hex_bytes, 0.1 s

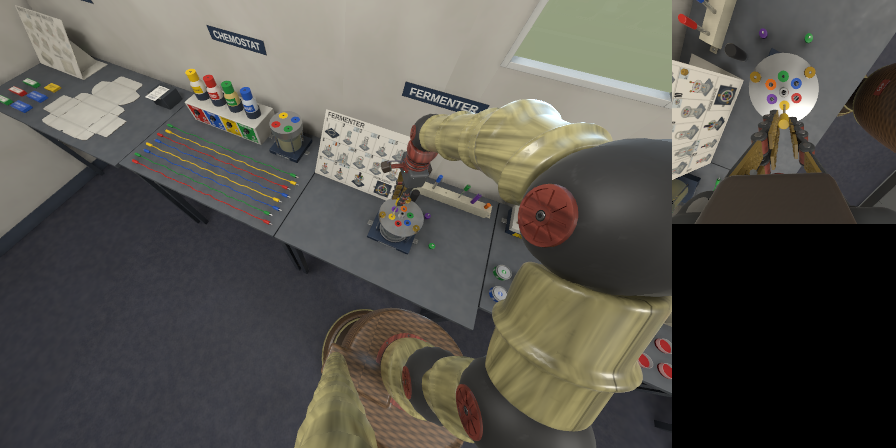R 218 661 417, 0 100 -1, 8 -1 -100, 16. Base. Camera 1722, 0 90 44, 100 0 0

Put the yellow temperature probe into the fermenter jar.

7FA7FC81E800800800EC2800800800
